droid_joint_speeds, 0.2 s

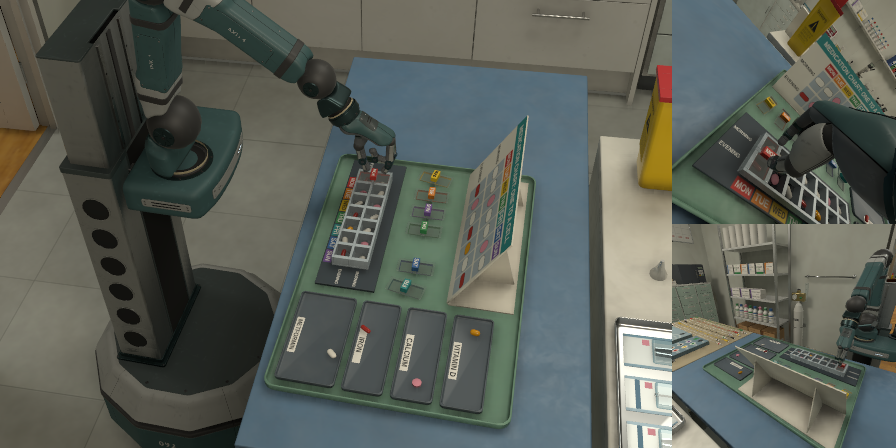R joints 4 -4 129 18 -5, 501 -17 65, 0 -5 -100, 100 0 0, 11, tips 15 28 125, 15 65 125, 7 43 72. Torso joints 481. Base. Camera 780 -1377 1275, -19 69 -70, 97 23 -3

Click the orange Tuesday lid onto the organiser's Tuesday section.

[0.01, 0.28, -0.35, 0.07, 0.00, 0.89, 0.000, 0.000, 0.000, 0.000, 0.000, 0.000, 0.000, 0.001, 0.007, 0.000, 0.000, 0.000, 0.00]
